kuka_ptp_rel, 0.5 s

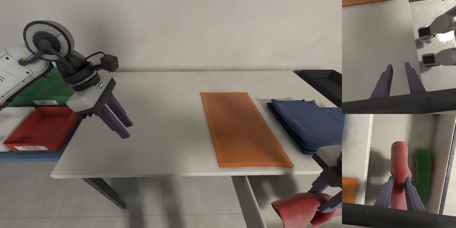R joints 88 95 -101 133 -101 93 -52, 247 -424 833, -14 -16 -98, -99 -1 14, 29. L joints 71 45 -55 112 -84 100 156, 410 138 954, -4 -31 -95, -100 -1 4, 34. Torso joints 315. Base. Head 0 46. Camera 151 0 1285, 70 0 -72, 0 -100 0

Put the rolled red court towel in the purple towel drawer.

R: PTP_REL {A1 -5.51, A2 -2.56, A3 -4.20, A4 -2.45, A5 -5.52, A6 -7.05, A7 1.40}
R: GRIP(28.9)
